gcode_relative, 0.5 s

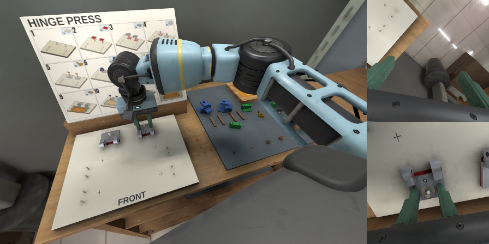R 551 -42 43, 0 0 -100, 14 99 0, 31. L 399 308 242, -1 0 -100, -42 91 0, 110. Base. Head -25 48. Camera 199 -33 418, 61 -28 -74, -42 -91 0

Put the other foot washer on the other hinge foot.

T1 G91 G1 X-0.3 Y-2.3 Z19.4 A0.0 B0.0 C0.0 S30.3
